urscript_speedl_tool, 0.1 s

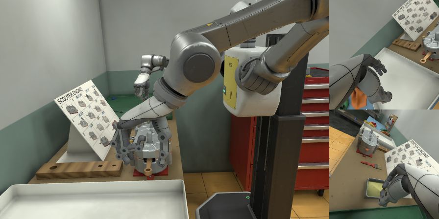R -125 324 1242, 3 100 -1, -44 1 -90, 0, tips 18 39 122, 19 62 124, 7 48 69, -11 46 62. L -51 241 435, 0 100 0, 97 0 -26, 58, tips 13 -14 134, 26 -88 135, 7 -88 135, -11 -44 71. Base. Camera 1243, -1 30 96, 100 4 0

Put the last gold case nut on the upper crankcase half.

speedl(in_tool([0.072, 0.228, 0.003, 0.00, 0.00, 0.00]), a=5) # right
rq_move(255) # right
set_thumb([0.000, 0.000, 0.000]) # right
set_index([0.000, 0.000, 0.000]) # right
set_middle([0.000, 0.000, 0.000]) # right
set_ring([0.000, 0.000, 0.000]) # right
speedl(in_tool([0.000, 0.000, 0.000, 0.00, 0.00, 0.00]), a=5) # left
rq_move(111) # left
set_thumb([0.000, 0.000, 0.000]) # left
set_index([0.000, 0.000, 0.000]) # left
set_middle([0.000, 0.000, 0.000]) # left
set_ring([0.000, 0.000, 0.000]) # left
set_base([0.000, 0.000, 0.00])
